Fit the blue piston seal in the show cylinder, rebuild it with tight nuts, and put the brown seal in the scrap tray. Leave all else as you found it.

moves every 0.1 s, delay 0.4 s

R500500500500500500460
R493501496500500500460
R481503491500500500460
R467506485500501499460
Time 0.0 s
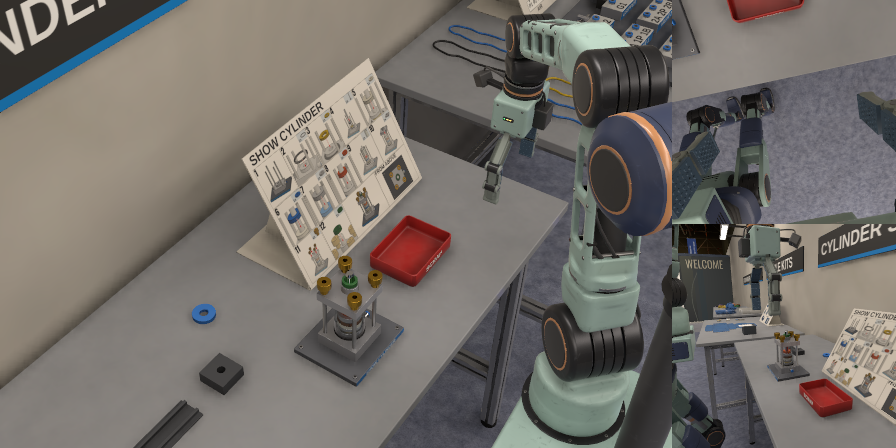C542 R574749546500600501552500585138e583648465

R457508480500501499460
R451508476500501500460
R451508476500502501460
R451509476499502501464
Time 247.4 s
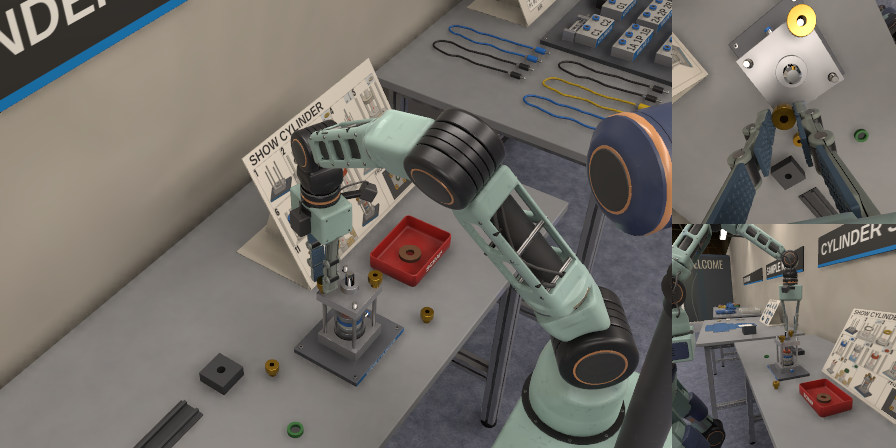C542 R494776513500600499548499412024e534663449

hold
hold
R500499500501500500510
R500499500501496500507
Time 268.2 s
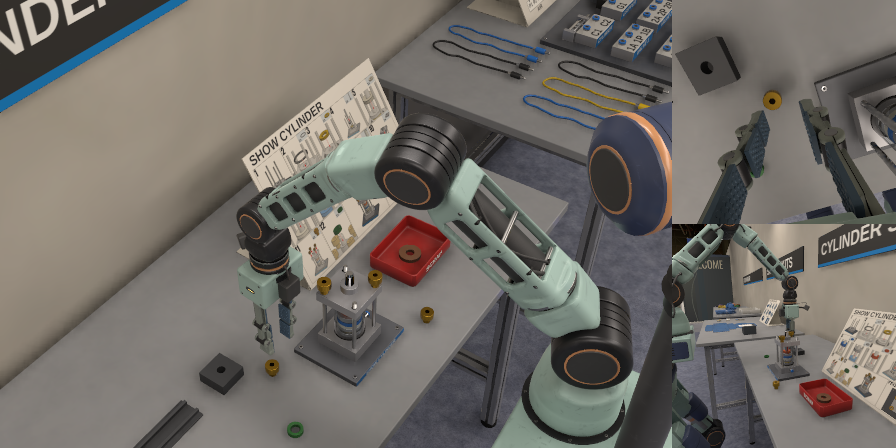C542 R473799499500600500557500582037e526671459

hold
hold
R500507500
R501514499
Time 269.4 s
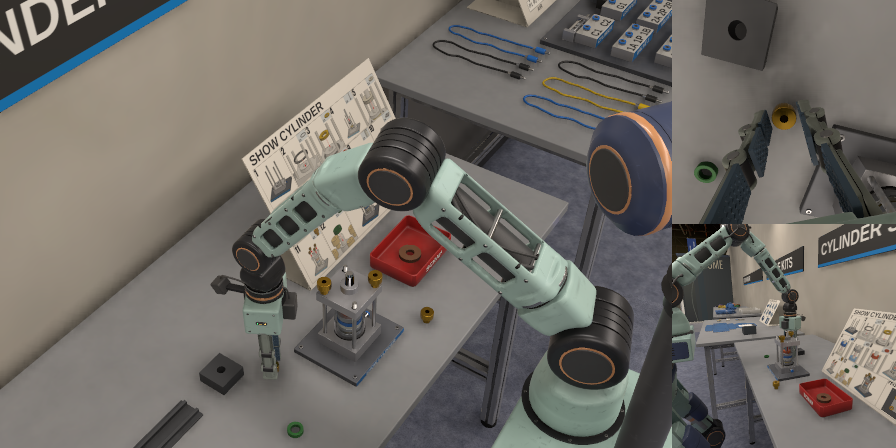C542 R470812497500600500508500600025e521678467

R500491500500496500490
R501481500500490500500
R505473501500479500500
R509468502500468500500
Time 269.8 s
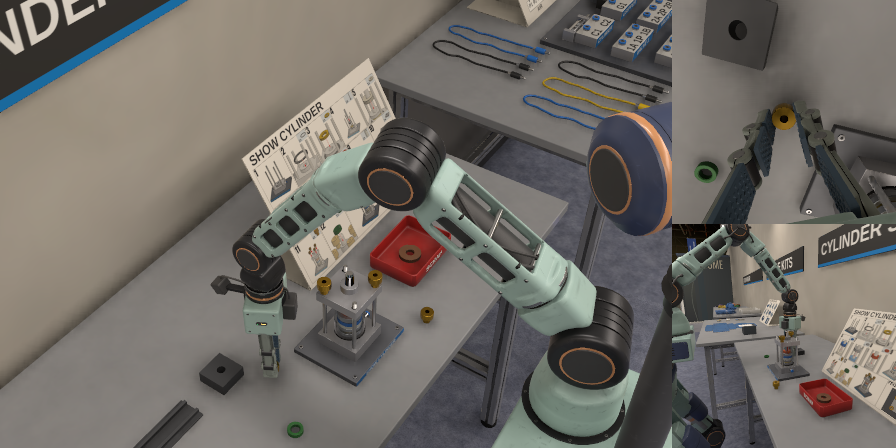C542 R470812497500600500508500600023e521678467

R516462504499461500500
R521458505499457499500
R524457506499455499500
R526457505499454499500e537477499
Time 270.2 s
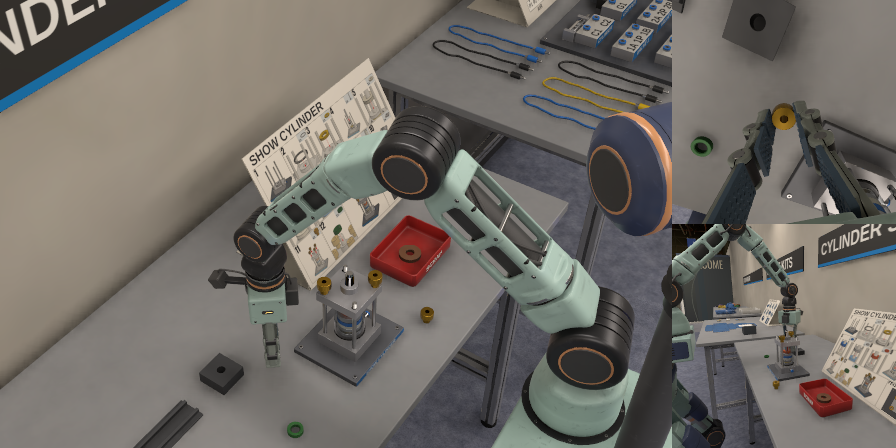C542 R472803497499600501484499599023e525674467

R527458505499454499500
R529460506499453500500
R535467508499454500500
R540474508499455499500
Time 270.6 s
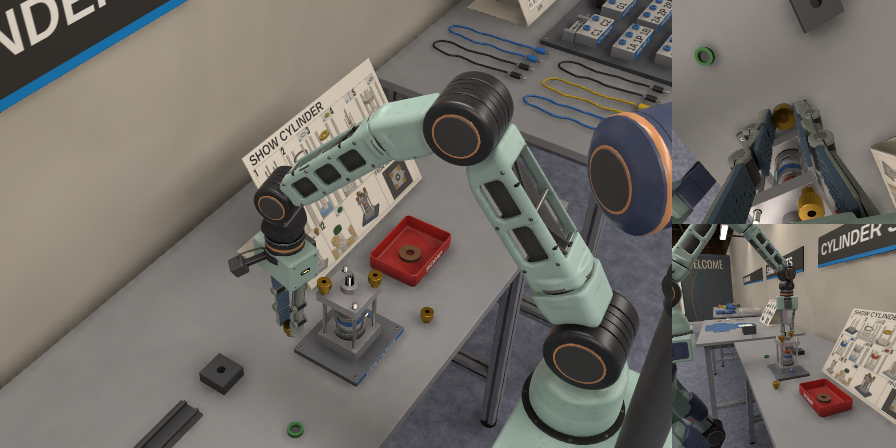C542 R481785499499600500427499568023e541663470

R538486507500458499500
R533497507500461500500
R520510504500472500500
R508516501500484499500
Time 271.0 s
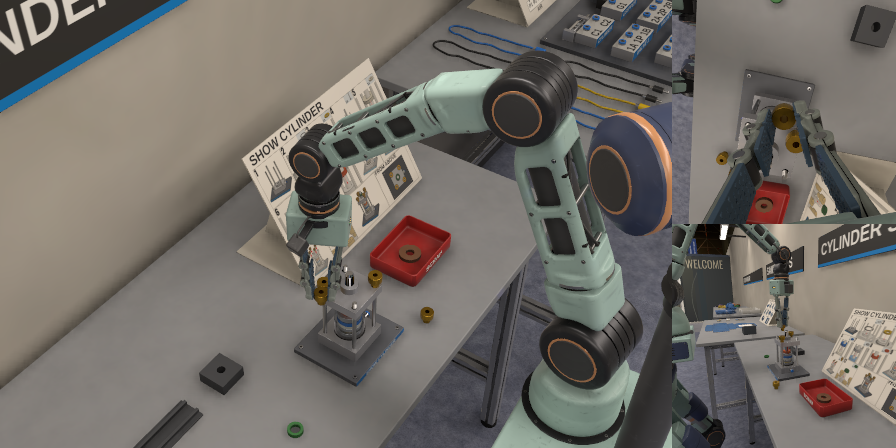C542 R495769502499600500400499505023e558654467

R501512500500492499500
R500504500
hold
hold
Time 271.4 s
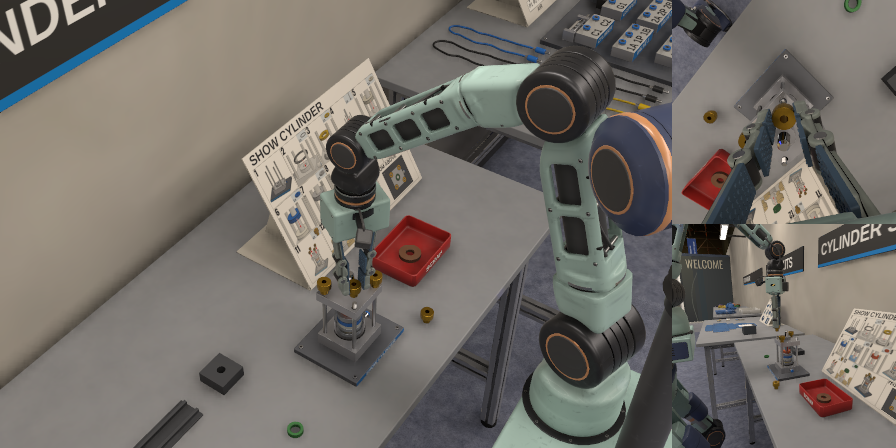C542 R507771504500600500411500455023e567651465

R499504501
R499508501
R500509500
R500507500500504500500
